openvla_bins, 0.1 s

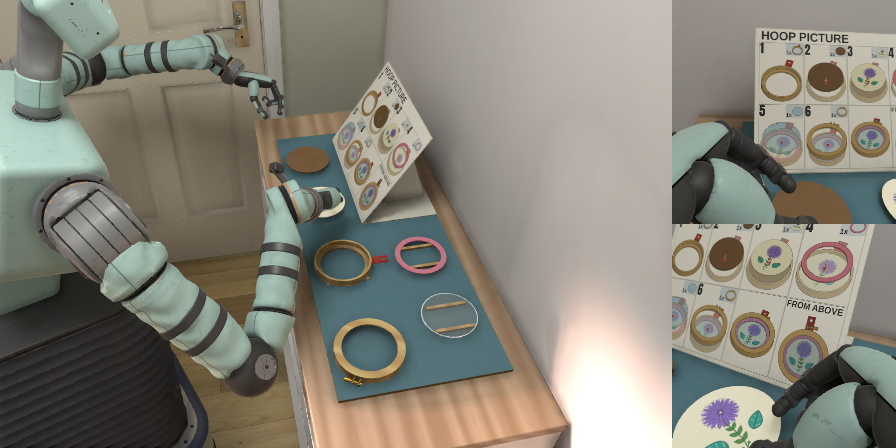R -35 -47 1249, -23 9 97, 95 -17 25, 12, tips 13 22 105, 13 57 105, 5 36 62. L -148 -259 1385, 33 94 -2, -88 30 -35, 12, tips 13 -22 105, 13 -57 105, 5 -37 63. Base. Camera 884, 1 -73 -68

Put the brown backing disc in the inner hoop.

125 117 143 128 124 127 22 128 130 127 128 124 127 128 128 127 132 134 137 128 129 132 23 128 126 127 128 131 127 128 128 127 128 128 128
